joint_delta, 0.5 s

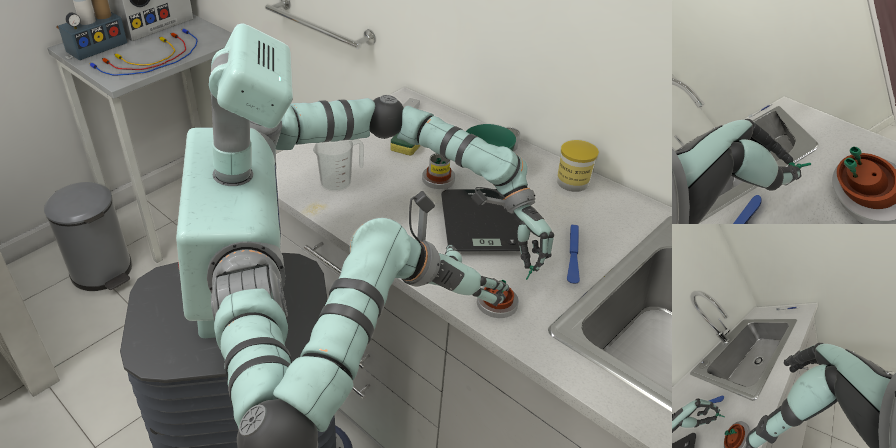R joints 12 101 28 143 -122 81 -62, 395 -243 296, 49 68 -54, 65 -70 -30, 81, tips 13 -10 103, 18 89 104, 3 90 105. L joints 79 38 -70 70 130 -41 -11, 589 -21 75, -12 -43 -90, -59 76 -28, 0, tips 14 -31 105, 14 -49 105, 5 -36 58. Torso joints 265. Base. Camera 127 -990 1031, 6 77 -64, 99 -11 -4

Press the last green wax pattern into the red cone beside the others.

R500501500500500500501500 L489522525583436492385501t501495499i501504499m500500501 B500500500
